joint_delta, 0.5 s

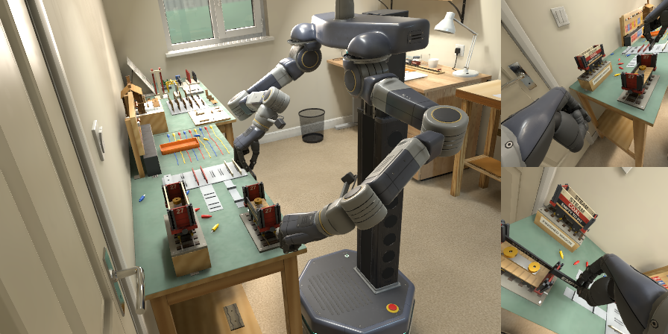R joints 4 60 -81 104 22 -106 82, 418 45 164, 3 -5 -100, 100 0 3, 0, tips 15 38 124, 24 53 126, 7 53 126, -10 42 56, -22 41 51. L joints 89 76 -96 60 135 -72 -68, 432 469 145, 2 -39 -92, -84 49 -23, 0, tips 21 -44 81, 17 -48 125, 6 -44 74, -10 -40 66, -22 -39 60. Torso joints 616. Base. Camera 692 1175 719, -22 -87 -43, -95 29 -11

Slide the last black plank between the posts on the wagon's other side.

R257574576308526473542500t502511497i498494498m499494497r499501500l500500500 L501500500502500501501500t500500500i500500500m500500500r501500500l500500500 B500500500
